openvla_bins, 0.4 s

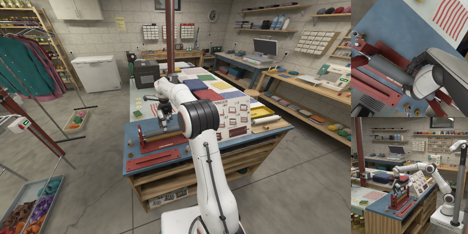R -75 83 804, 19 98 0, -23 5 97, 37, tips 21 38 176, 34 96 178, 8 96 178, -14 57 86, -30 57 77. Base. Camera 676, 0 -78 -62

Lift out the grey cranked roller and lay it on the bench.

128 121 123 128 128 128 42 128 128 128 128 128 128 128 128 128 127 129 125 128 129 125 128 128 128
